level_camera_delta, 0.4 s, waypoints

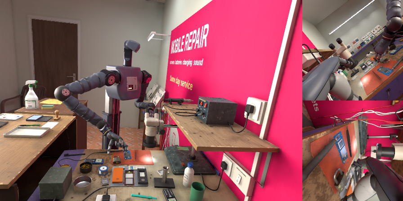R -170 577 992, 16 70 -69, 97 0 22, 86, tips 15 -4 125, 24 99 126, 7 97 125, -10 40 66, -21 39 59. L 1 461 1275, -6 79 -61, 7 62 78, 96, tips 15 12 123, 21 -106 124, 4 -106 125, -13 -107 122, -28 -104 102. Base. Camera 630, 2 21 98, 100 -9 0

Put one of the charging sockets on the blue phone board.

R498485510500500500503t500498500i500501500m500502500r500500500l500500500 L500500500 B500500500
